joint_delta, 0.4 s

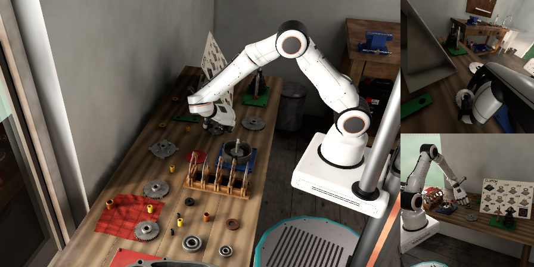R joints -18 38 101 -64 83 151, 599 -10 27, 30 -23 -92, -58 -82 1, 19, tips 24 38 154, 24 95 157, 9 61 105, -14 57 94, -31 55 84. Torso joints 514. Base. Camera -31 1226 1008, 40 -70 -59, -86 -51 1

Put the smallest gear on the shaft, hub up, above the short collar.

R504523495500481518499t500500500m500500500r500500500l501500500 B500500500
